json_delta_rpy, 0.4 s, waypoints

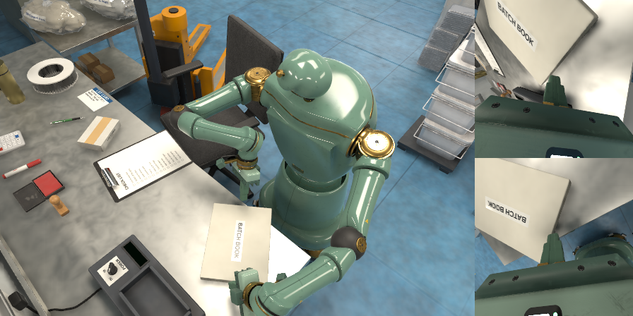R 483 -9 52, 31 21 -93, -32 -89 -31, 0. L 719 174 52, -4 -63 -78, 48 67 -57, 0. Camera 945 411 987, -46 -45 -76, -69 72 0

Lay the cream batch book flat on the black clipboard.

{"right": {"position": {"x": -5.8, "y": -5.3, "z": -3.3}, "rotation": {"roll": 7.3, "pitch": 8.7, "yaw": -21.3}}, "left": {"position": {"x": 3.8, "y": 2.6, "z": -2.4}, "rotation": {"roll": 1.1, "pitch": -15.3, "yaw": -18.5}}}
